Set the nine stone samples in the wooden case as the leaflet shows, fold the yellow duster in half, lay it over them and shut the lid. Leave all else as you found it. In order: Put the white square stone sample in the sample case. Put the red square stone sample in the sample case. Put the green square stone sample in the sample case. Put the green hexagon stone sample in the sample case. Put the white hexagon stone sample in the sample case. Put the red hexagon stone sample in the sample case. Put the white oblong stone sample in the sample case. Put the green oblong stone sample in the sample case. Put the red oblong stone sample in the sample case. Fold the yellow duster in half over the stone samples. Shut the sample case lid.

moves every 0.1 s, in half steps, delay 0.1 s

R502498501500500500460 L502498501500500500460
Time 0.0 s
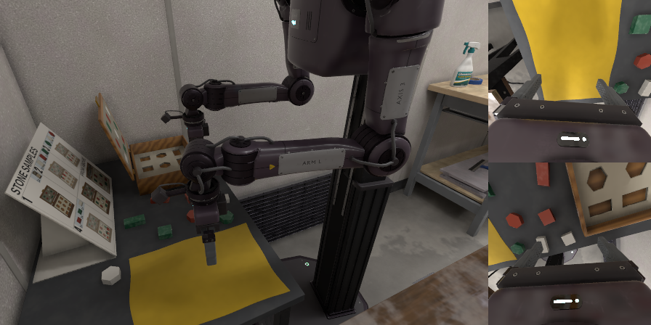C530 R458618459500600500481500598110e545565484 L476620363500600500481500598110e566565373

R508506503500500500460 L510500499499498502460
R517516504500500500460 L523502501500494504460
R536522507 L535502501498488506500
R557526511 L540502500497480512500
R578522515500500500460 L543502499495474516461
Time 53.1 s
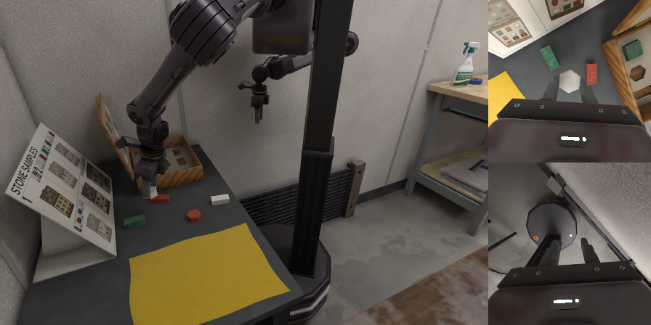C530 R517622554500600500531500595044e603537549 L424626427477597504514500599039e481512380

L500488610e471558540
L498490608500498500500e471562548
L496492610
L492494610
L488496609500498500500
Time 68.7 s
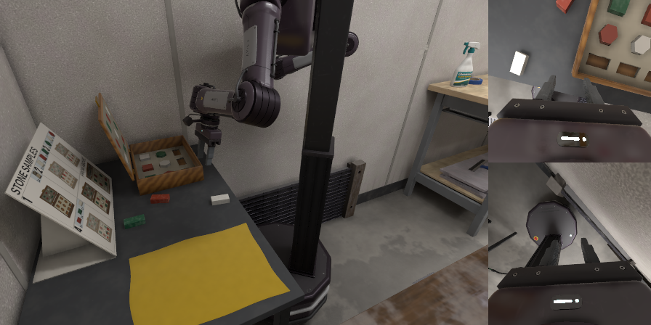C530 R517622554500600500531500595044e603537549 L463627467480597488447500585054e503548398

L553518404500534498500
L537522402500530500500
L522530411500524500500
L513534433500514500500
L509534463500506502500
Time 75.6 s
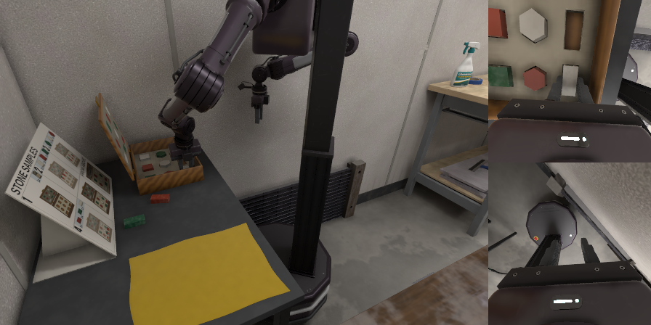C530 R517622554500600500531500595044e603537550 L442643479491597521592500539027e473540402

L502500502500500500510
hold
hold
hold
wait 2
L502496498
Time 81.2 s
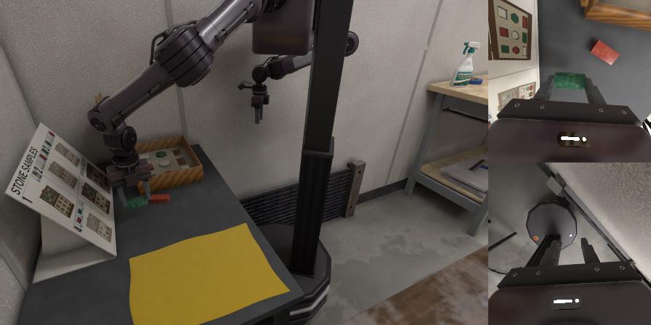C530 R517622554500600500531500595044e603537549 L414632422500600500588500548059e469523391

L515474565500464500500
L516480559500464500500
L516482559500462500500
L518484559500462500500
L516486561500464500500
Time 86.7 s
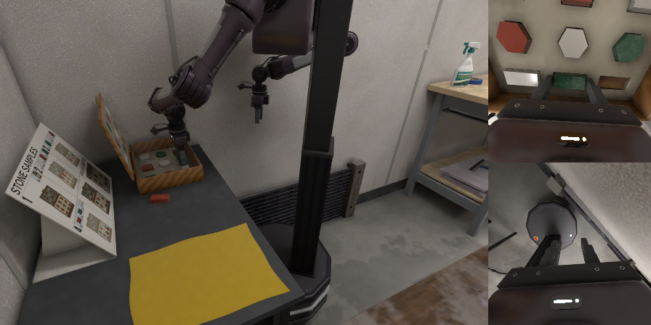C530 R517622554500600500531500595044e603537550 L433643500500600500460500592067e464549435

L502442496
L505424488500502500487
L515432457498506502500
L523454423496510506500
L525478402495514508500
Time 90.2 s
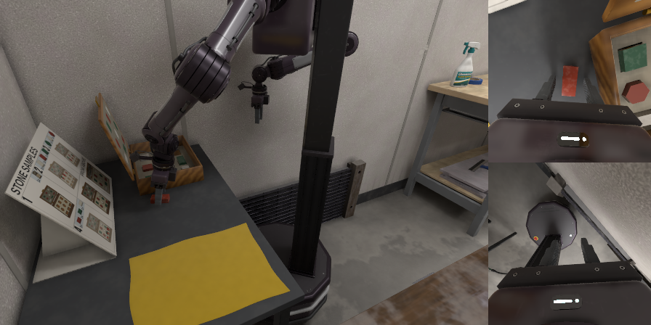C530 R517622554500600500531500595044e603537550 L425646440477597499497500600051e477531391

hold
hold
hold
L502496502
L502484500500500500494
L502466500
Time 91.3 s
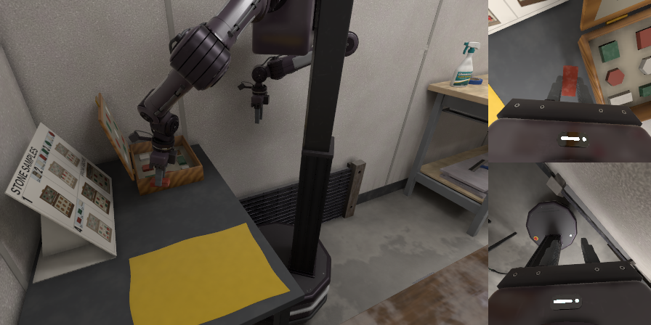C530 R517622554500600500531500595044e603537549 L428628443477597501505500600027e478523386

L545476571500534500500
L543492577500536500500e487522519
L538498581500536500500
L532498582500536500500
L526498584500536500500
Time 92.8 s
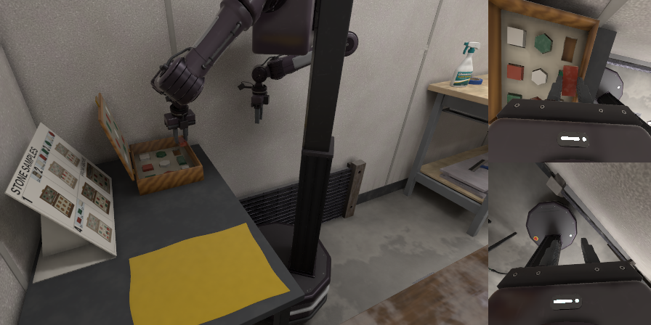C530 R517622554500600500531500595044e603537550 L432624510489598519587500549027e460542422

L458542557502514500500
L471556536500506502500
L487550515500502502500
L498534502
L502518496
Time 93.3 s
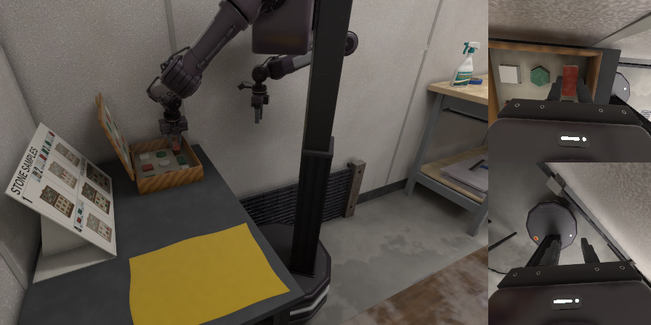C530 R517622554500600500531500595044e603537550 L423636521491598520592500540027e457544440

hold
hold
hold
L502504498
L502510496
L504514496
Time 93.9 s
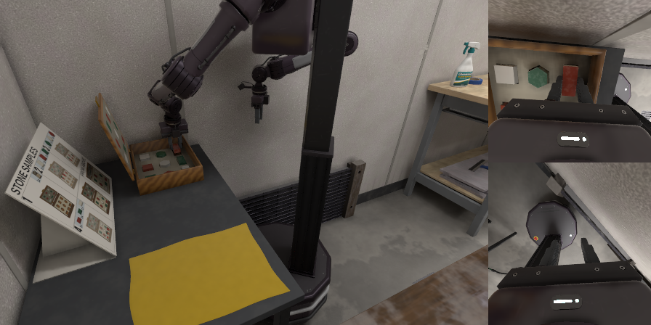C530 R517622554500600500531500595044e603537550 L423639521491598520592500540027e457544441

L502514498
L502512498
L502508498
L502506500
L502504500
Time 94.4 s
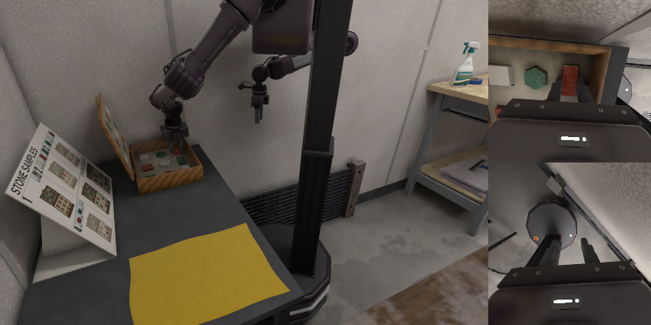C530 R517622554500600500531500595044e603537550 L424642521491597520592500540027e458545442

hold
L502500498
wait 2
R488496493500502500500 L502500498500500500510
R475494484502508500500 L502498498
R465494479502518500500 L502486498
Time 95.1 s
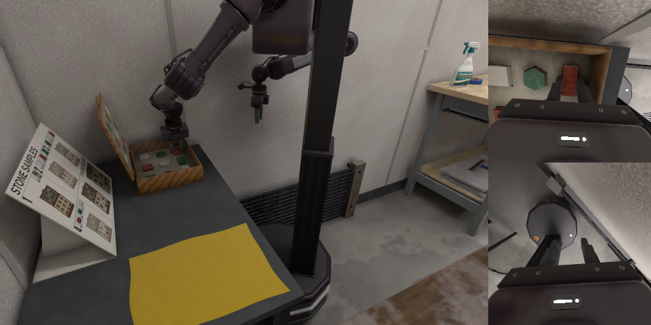C530 R516622554500600500531500595044e602538551 L424643521491597521592500540027e458545442

R463492479500526500500 L500470498
R466492477498532500500 L502448494e485484481
R468492478500536500500 L507434488498502498500
R467492480500538500500 L514432477492512495500
R467492482500536500500 L519438465488524495507
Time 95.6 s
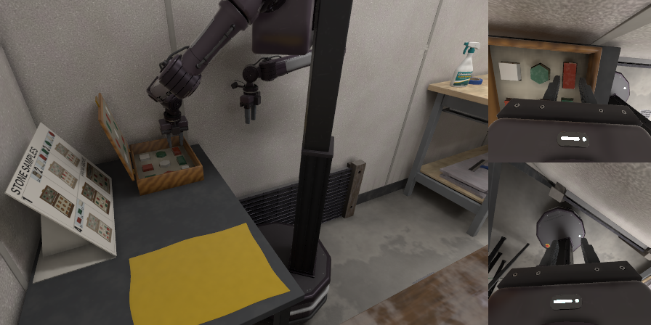C530 R506620548500600500554500584044e594546561 L424633520491598520592500539037e456543438

R467492480500536500500 L523448460484528495500
R467492482500536500500 L525456458482530495500
R469494482500538502500 L525464456484528497500e478474494
R469492480500538502500 L525470456484526497500e474466492
R469492480500536500500 L523476460486522497500e476466494
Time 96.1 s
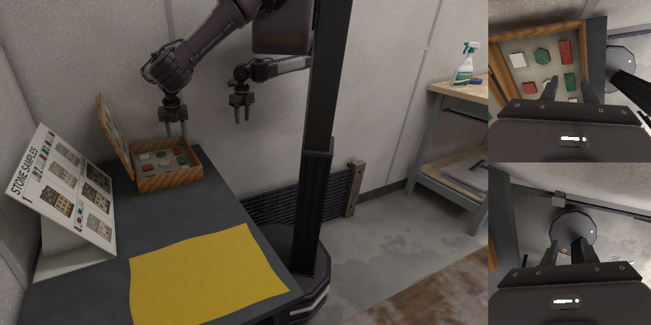C530 R497618543500600501580500560044e583554567 L430619509498600508599500516044e451537434

R467492482498536500500 L521480465490516499500e480468493
R467492482498536500500 L516484471494510500500e487476489
R469492480500536500500 L514488479e493484489
R469492480500536500500 L509494489
R467492482500534502500
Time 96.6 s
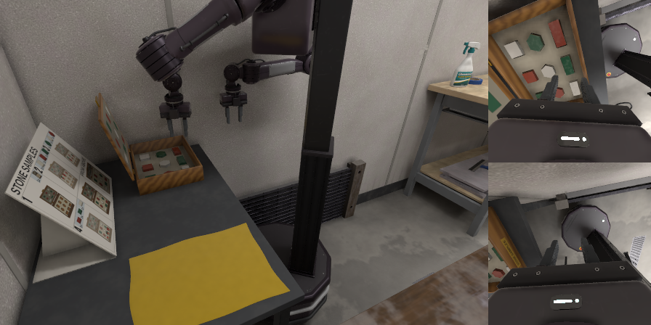C530 R488616538500600500596500529044e571559568 L434615501500600500600500503044e447529430

R467492482500528502500
R467492484500522500500
R473494484500514500500 L502498500
R479494486
R490496493
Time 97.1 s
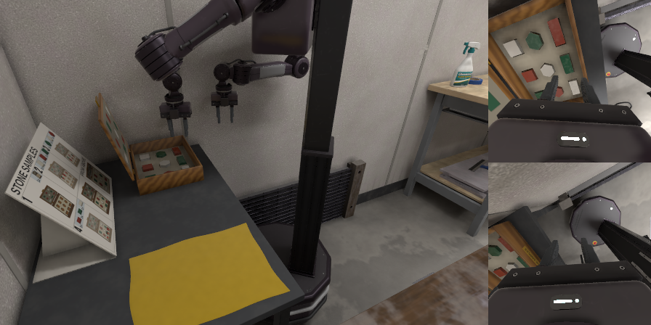C530 R478615534500600500600500505044e559563568 L435615500500600500600500503044e447529430

R498498498
hold
hold
hold
hold
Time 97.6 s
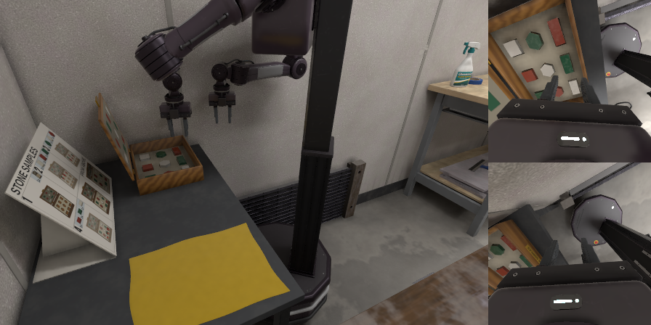C530 R477614533500600500600500504044e557563567 L435614500500600500600500503044e447529430

R504498500
hold
R504500500500502500500
hold
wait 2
B500503504
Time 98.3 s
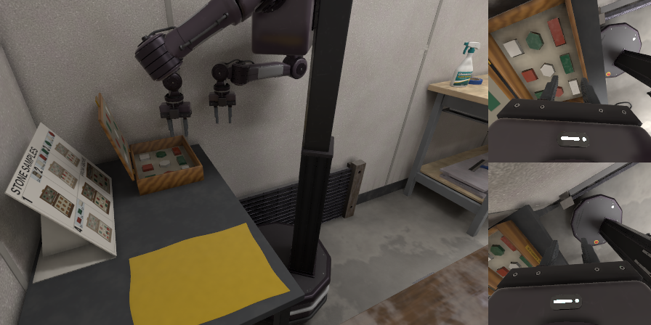C530 R477614533500600500600500503044e558563568 L435614500500600500600500503044e447529430

B501510514
B501521529
L499500492500500500500 B502531544
B502540557
B502546565
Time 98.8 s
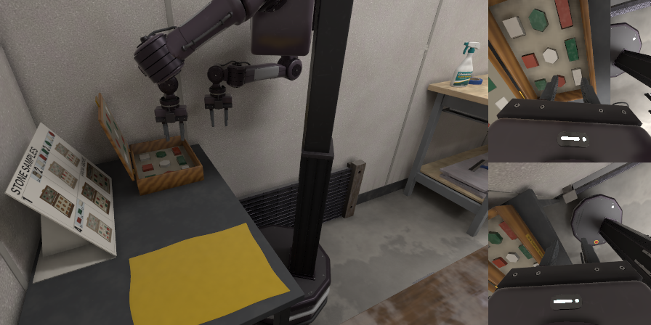C530 R472614521500600500599500511044e549563561 L432614485500600500599500511044e450529415

R503498495 B501549569
B501549569
B501546566
B501541559
B501534549
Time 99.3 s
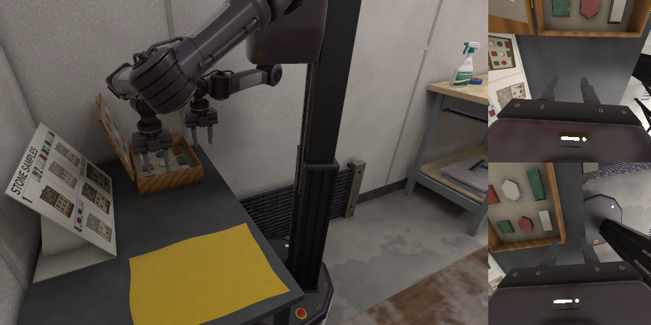C530 R460614475500600500593500536044e525563535 L431615430500600500593500536044e466529368

B501525535
B501514521
hold
B500500501
B500501501
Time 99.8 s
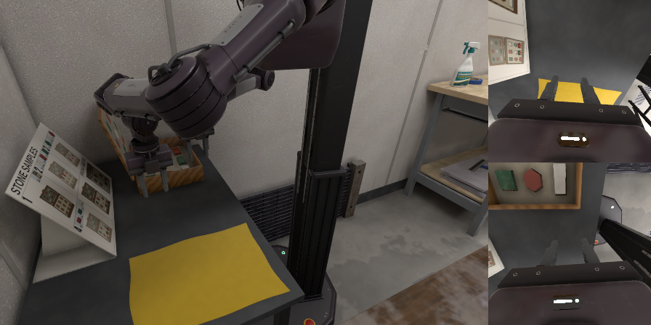C530 R459614454500600501588500547044e516563522 L435615406500600501589500546044e477529350

B500502503
B500504505
B501505507
B501506508
B501506508
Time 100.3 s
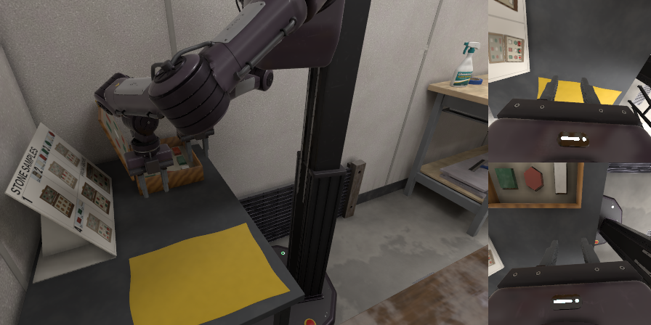C530 R459614452500600500588500548044e515563520 L436614404500600500588500548044e479529347

B500507509
B500507510
B501508511
B501509512
B501509514
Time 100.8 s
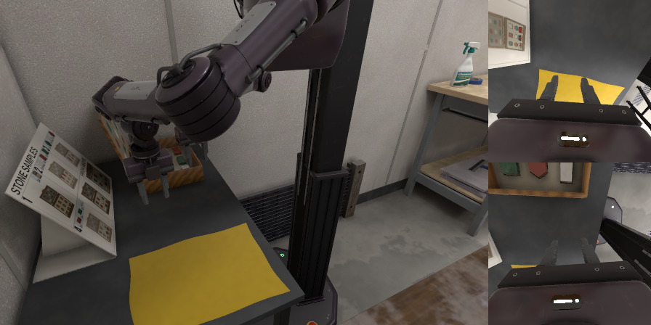C530 R459614446500600500586500551044e513563515 L438614397500600500586500551044e483529341

B501509514
B501510514
B500511514
B500511515
B501510515
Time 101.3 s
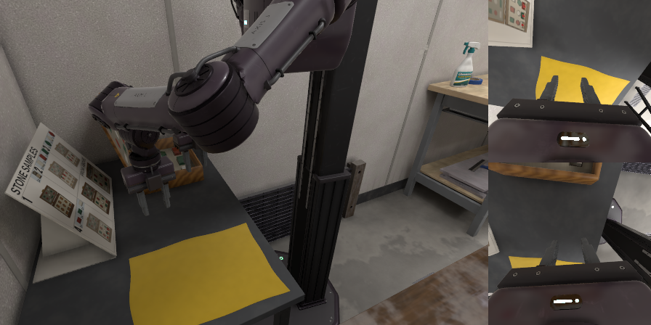C530 R460614436500600500583500556044e510563509 L441614386500600500583500555044e489529333

B501510515
B501511515
B501511515
B501510515
B501510515
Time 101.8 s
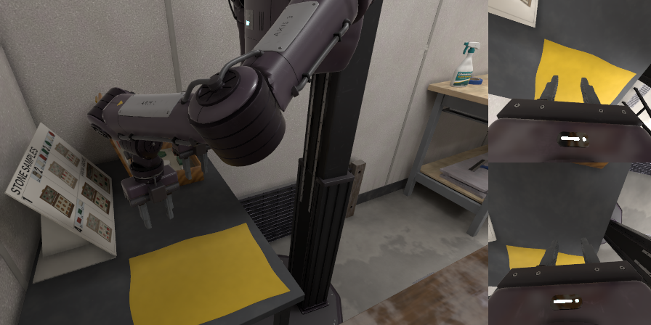C530 R461614426500600500579500561044e507563501 L445614375500600500580500560044e496529325

B501510514
B500509513
B500508512
B501508511
B501508511
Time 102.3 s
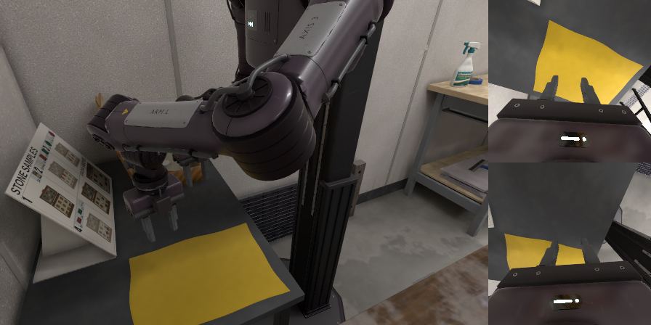C530 R463614417500600500576500565044e505563495 L450614365500600500577500564044e503529318

B500507510
B500506509
B501505507
B501504506
B500504505
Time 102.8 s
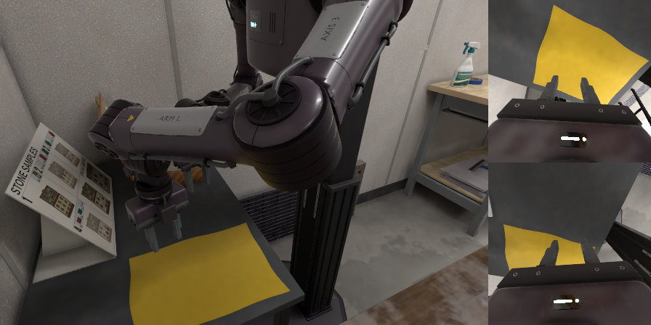C530 R465614411500600500574500568044e503563490 L453614359500600500574500567044e508529313

B500503504
hold
B500501501
hold
hold
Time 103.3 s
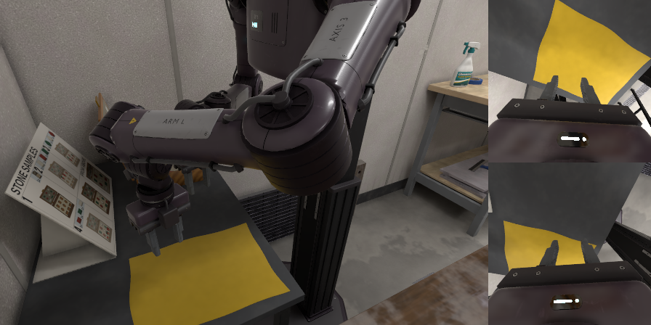C530 R465614409500600500573500568044e503563488 L455614356500600500574500568044e510529312

hold
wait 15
R501506501e500508497 L501506501e499506501
R501520501e500522497 L501520501e499522501
R501536501e501536496 L501534501e499536501
R501544501e504542496 L501544501e499542501
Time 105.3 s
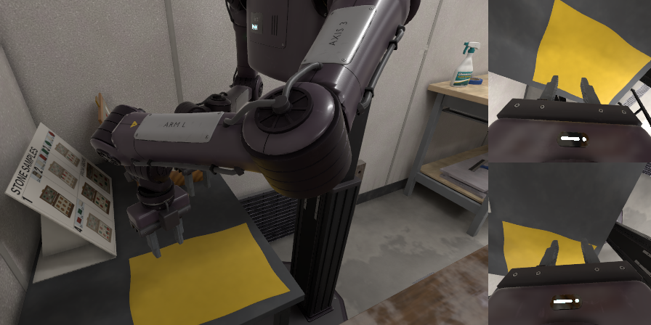C530 R465617409500600500573500568044e503565488 L455617356500600500574500568044e510531312

R501546501e504542496 L501546501e499544501
R501540501e501542496 L501540501e499542501
R501528501e493540499 L501528501e497536500
hold
R501500501
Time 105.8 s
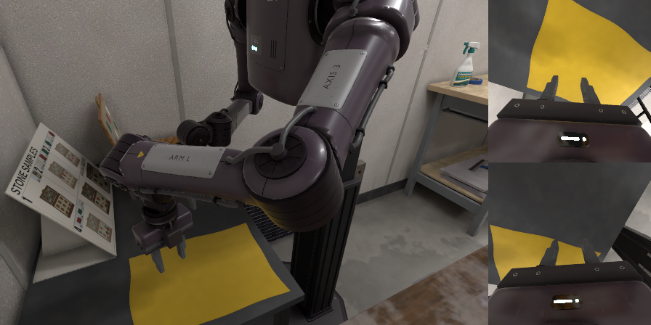C530 R465628409500600500573500568044e503576488 L455628356500600500574500568044e510542312

hold
hold
hold
R499504490500502500500 L513504496500502500500e503492492
R497510477500504500500 L523508489500504500500e507482482
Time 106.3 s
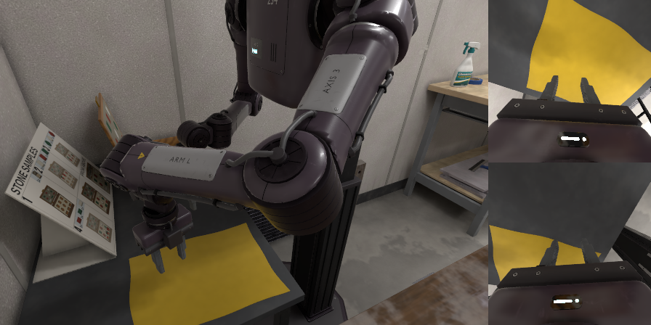C530 R465628409500600500573500568044e503577488 L455628356500600500574500568044e510543311

R497516466500512500500 L538514479500512500500e517472472
R494520458500522500500 L551520472500520500500e530474468
R492526452500528500500 L562526466500526500500e544484468
R492530449500530500500 L567528465500532500500
R493532453499530501500 L564532468500532500500
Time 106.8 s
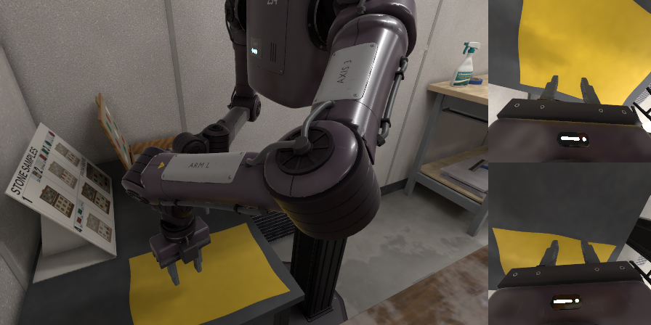C530 R463633399500600501583500557044e501579477 L466633350500600500582500557044e517537304

R494534460499528501500 L554536472500528500500e551506483
R494536469500520500500 L542540480500518500500e540510492
R494536477499510499500 L531538486500510500500e523508497
R497532489497504500500 L516530493
R501524499 L507522499
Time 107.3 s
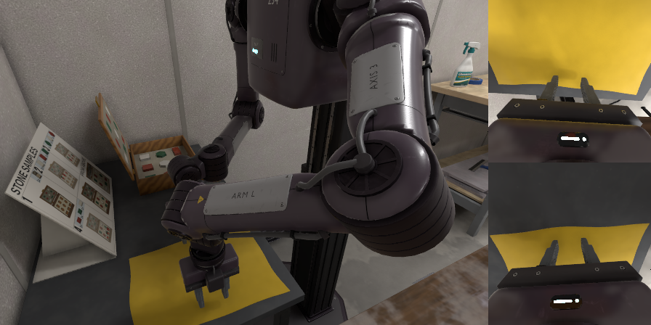C530 R461643388501600501593499538044e503579464 L479643343500600500593500537044e529538300

R501510501 L501510501
L503502503
hold
hold
R501500501 L501500501
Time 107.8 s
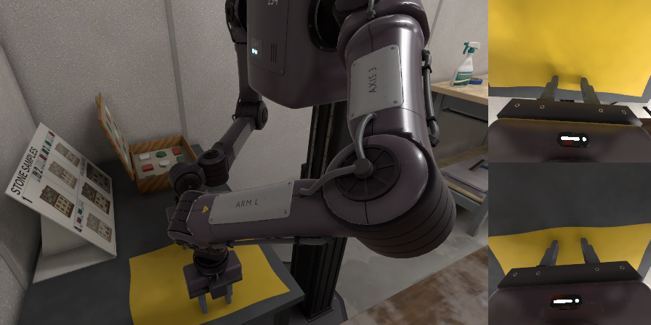C530 R462646387500600500593500537044e505579462 L480646342500600500593500537044e529539300

R501506501 L501504501
R500510503 L500510503
R501510504 L500510503
R503508503 L501506501
hold
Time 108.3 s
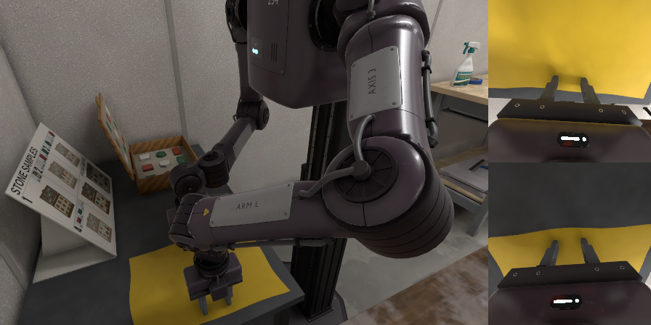C530 R461648387500600500593500537044e506579461 L480648342500600500593500537044e529540301

hold
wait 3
R503506503500500500490 L500504503500500500490
R503504503
L501502501
L501502501
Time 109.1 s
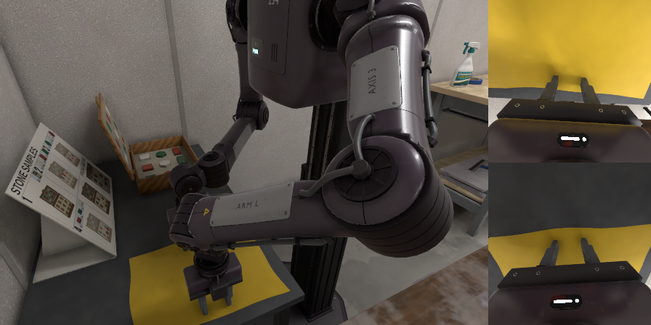C530 R461648387500600500593500537044e505579461 L480648342500600500593500537039e529540301

hold
R500506503 L501504501
R500504503500500500490 L501504501500500500490
hold
R500504503500500500497 L501502501500500500497
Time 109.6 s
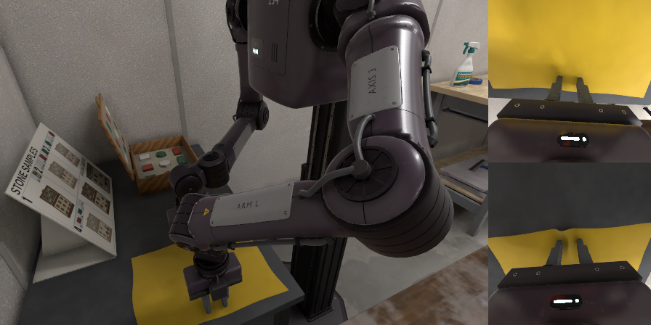C530 R462648387500600500593500537025e505579461 L480648342500600500593500537025e529540301

R500506503
R501506504500500500490 L501504501500500500490
R501504504
hold
hold
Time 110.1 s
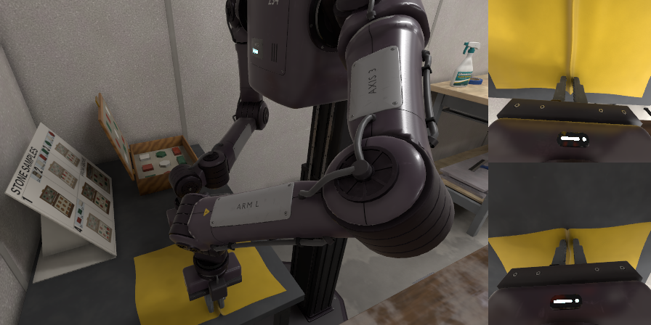C530 R462648387500600500593500537013e505579461 L479648342499600500593501538013e529540301

R501506504500500500493 L504504501500500497493
R501506504500500500493 L504504501500500497493
L504504501500500500495
R501506504500500500495
hold
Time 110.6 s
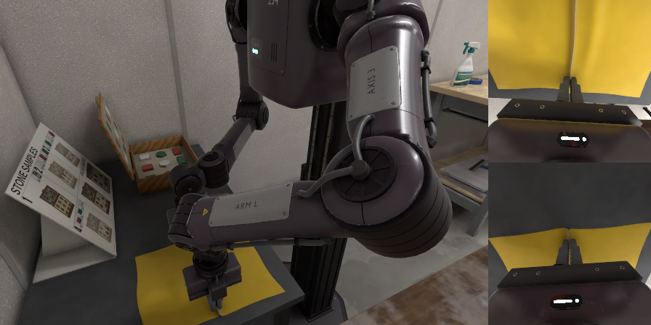C530 R461648387500600500593500537004e505579461 L479648342500600500593500538003e529540301

hold
hold
R501504504
hold
hold
R501492504500500503500 L503492500499502501500
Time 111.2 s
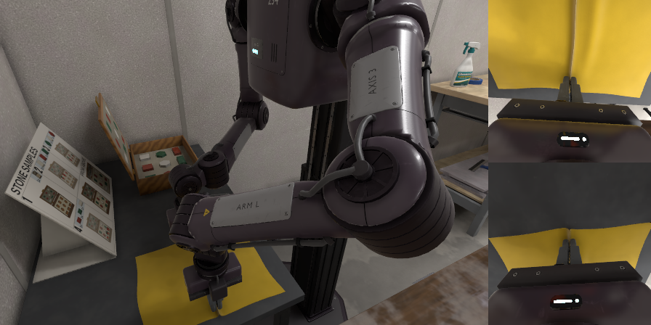C530 R461648387500600500593500537002e505579461 L479648342499600500593500538002e529540301

R501478504497500506500 L503476500497502503500
R500454503496500510500 L501452501496500510500
R501432504494500514500 L501432501494500514500
R499414504493500518500 L501414501491500517500
R497404503494500520500 L497404503491500520500
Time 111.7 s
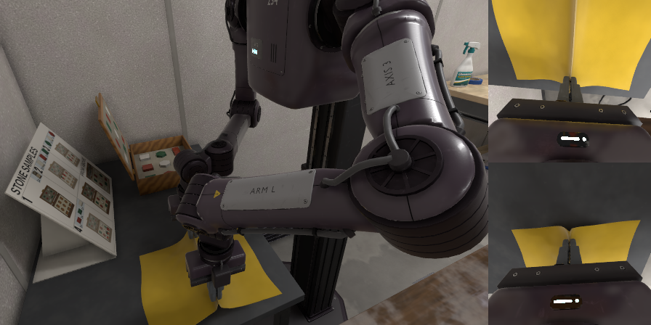C530 R462636387491600496592510537002e500580468 L480636342491600497593509537002e534535297

R484400507494498520500 L487400507493498521500
R467404510496496521500 L475402511493496521500
R449412514496496521500 L456412515496496521500e484476496
R432420520499496521500 L442422521499494521500
R421432522500494520500 L433432527499494518500
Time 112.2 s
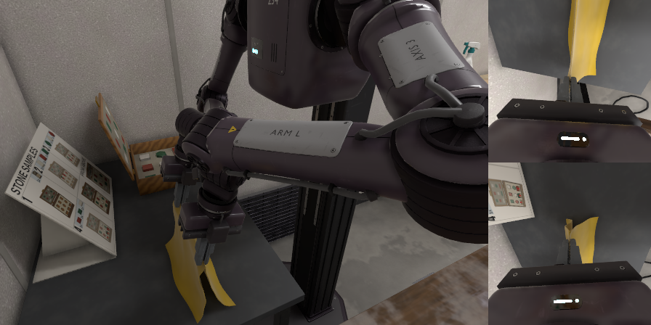C530 R453611389472595491587530539002e472573478 L472610344472596491588529538002e538527294

R414440524501492518500 L428440529500494517500
R411448524503492517500 L425448529500492517500
R408452524503492517500 L424454531501492518500
R411456524501492516500 L426458531501492516500e433484518
R418460522501494516500 L431458529503492514500e435474520
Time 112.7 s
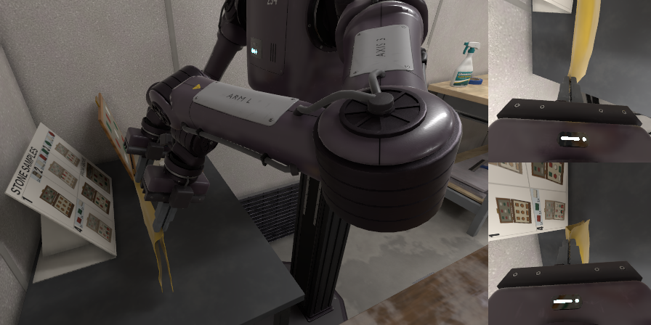C530 R429596395458590489579542545002e464567482 L452596352457590490579543545002e524527297

R429466520501496516500 L441464525501494513500e449484520
R445472515501496513500 L455472520501496510500e462484515
R463480511501496507500 L470480513500496508500e470480513
R477486508501498504500 L482486507e479482507
R490492504 L493492504e490490501
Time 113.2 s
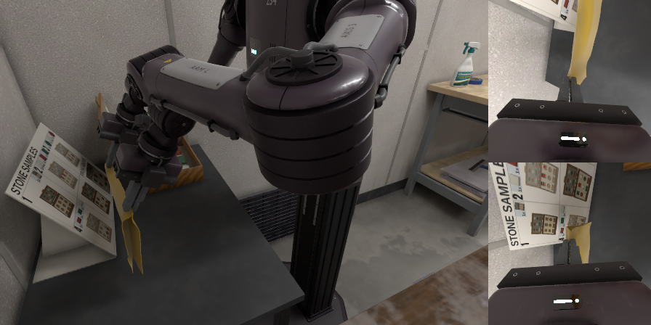C530 R413588399450586488572549549002e465568483 L438588357450586488572549549002e510521301

hold
hold
hold
hold
B499499499
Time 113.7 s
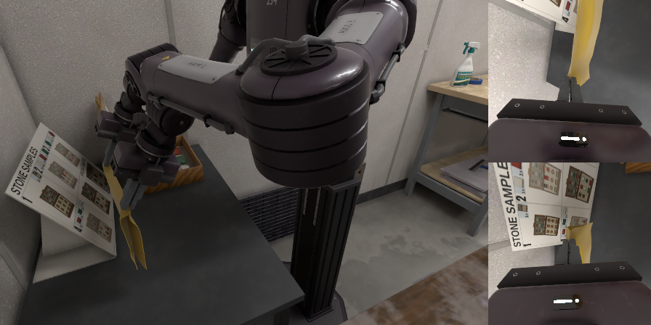C530 R412588399449585488572549549002e465568483 L437588358449586489572549549002e509520302

B495495493
L501498501 B486486483
R503498508499500501500 B475477470
B466468460
B460463452
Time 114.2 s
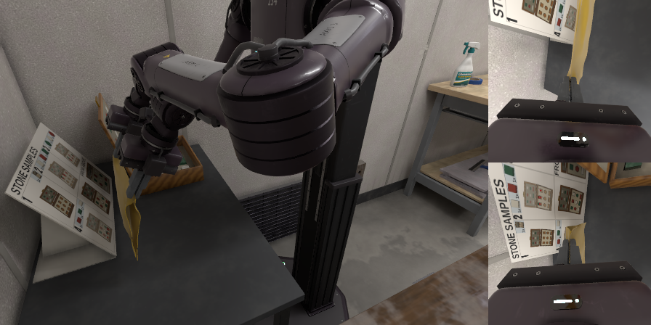C530 R414588416449586492575549545002e471568494 L437588372449586493575549544002e506520311

B457460449
B456460448
B458462451
B464467456
B472474465
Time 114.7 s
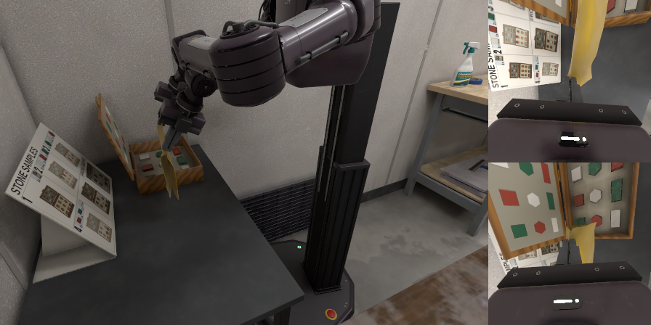C530 R430588470448585501582550529002e500568534 L444588424448586501582549529002e499520347

B481482476
B491492488
hold
hold
hold
